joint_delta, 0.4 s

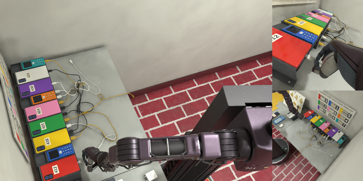R joints -18 85 -82 81 35 -33 -133, -57 -630 88, 14 -40 -91, -95 -31 0, 0, tips 14 31 90, 16 45 92, 5 37 62, -8 34 55, -18 33 50. Torso joints 840. Base. Camera 398 -602 1450, -51 15 -84, 9 99 12

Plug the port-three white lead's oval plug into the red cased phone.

R502503500489511511484501t500506500i500497499m500500500r500500500l500500500 B500500500
